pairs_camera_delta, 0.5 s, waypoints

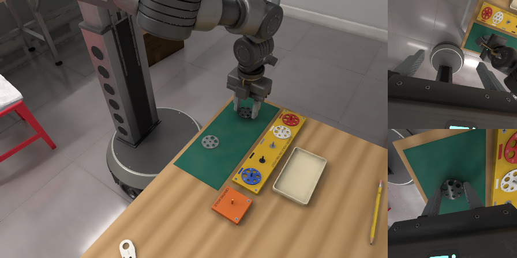R 151 -56 860, 4 67 74, 81 41 -42, 47. L 232 -352 753, 4 67 74, -53 64 -56, 110. Camera 628, -4 -67 -74

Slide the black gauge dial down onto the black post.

R: position x=+9 y=+9 z=-49 rotation rx=+0.1 ry=+0.1 rz=+0.1 grip=-9 | L: position x=+0 y=+0 z=+0
